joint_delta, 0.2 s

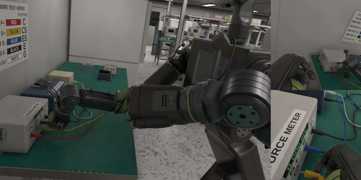R joints 40 2 -19 68 -19 -99 131, 616 -231 40, 51 7 -86, -31 -92 -25, 2, tips 18 34 106, 18 57 108, 7 45 63, -10 43 56, -22 42 51. L joints 25 71 -8 119 -71 54 -144, 420 205 334, -11 -81 -58, -98 19 -8, 14, tips 17 -27 107, 18 -67 108, 6 -44 74, -10 -40 66, -21 -39 60. Torso joints 441. Base. Camera 590 607 512, -34 -89 -31, -94 32 13

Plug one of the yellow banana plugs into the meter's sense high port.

R511498502479500510501498t501503499i501496498m500500500r500500500l500500501 L500500500501500500500501t500500500i500500500m500500500r500500500l500500500
